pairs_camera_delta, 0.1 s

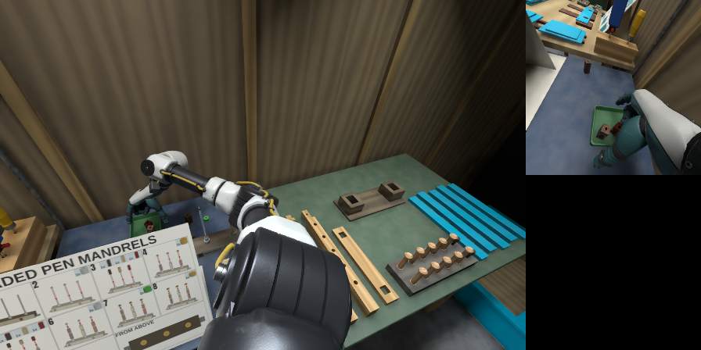R -375 150 769, -1 91 42, -100 0 -3, 71, tips 15 -12 123, 15 105 123, 7 43 74, -10 40 66, -21 39 59. Base. Head -79 40. Camera 1505, 1 -76 -64

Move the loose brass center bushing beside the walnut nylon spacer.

position x=+16 y=+4 z=+2 rotation rx=+1.5 ry=-5.6 rz=-3.4 grip=-25 thumb thumb_x=+0 thumb_y=+17 thumb_z=-1 index index_x=+0 index_y=-19 index_z=-3 middle middle_x=+0 middle_y=+0 middle_z=+0 ring ring_x=+0 ring_y=+0 ring_z=+0 little little_x=+0 little_y=+0 little_z=+0 | head pan=+0.1 tilt=+0.0
